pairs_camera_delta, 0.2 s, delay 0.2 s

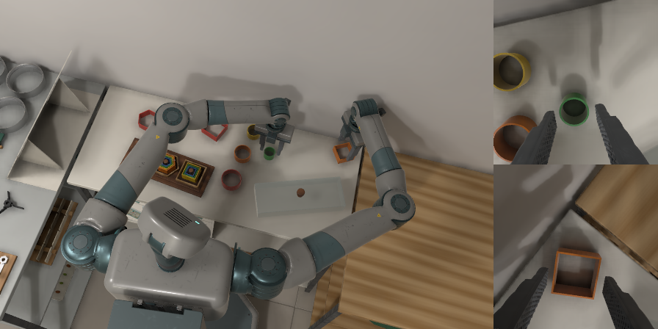R 365 -61 1792, -5 43 90, 28 87 -40, 72. L 88 -57 1779, -4 43 90, 95 29 -10, 52. Base. Camera 1633, 4 -43 -90

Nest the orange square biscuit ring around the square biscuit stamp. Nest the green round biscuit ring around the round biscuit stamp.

R: position x=+1 y=-1 z=+0 rotation rx=+0.2 ry=+0.4 rz=-0.1 | L: position x=-1 y=+0 z=+0 rotation rx=+0.0 ry=+0.0 rz=+0.0 | base forward=+0 left=+0 turn_left=+0.0
